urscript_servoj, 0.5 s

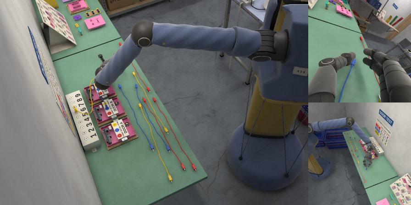R joints -29 110 -65 73 -68 21 -56, -153 -1092 76, -91 -4 -41, -22 88 42, 20, tips 0 -22 176, 15 20 178, -15 20 178. Torso joints 608. Base. Camera 1211 -521 1375, -61 -15 -78, -14 99 -8
servoj([-0.5068, 1.9186, -1.1297, 1.2822, -1.1853, 0.3588, -0.9740])
rq_move(222)
set_thumb([0.000, -0.022, 0.176])
set_index([0.015, 0.020, 0.178])
set_middle([-0.015, 0.020, 0.178])
set_torso([0.608])
set_base([0.000, 0.000, 0.0000])

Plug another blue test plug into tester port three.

servoj([-0.5303, 1.8741, -1.0943, 1.2507, -1.1949, 0.3291, -0.9720])
set_base([0.000, 0.000, 0.0005])
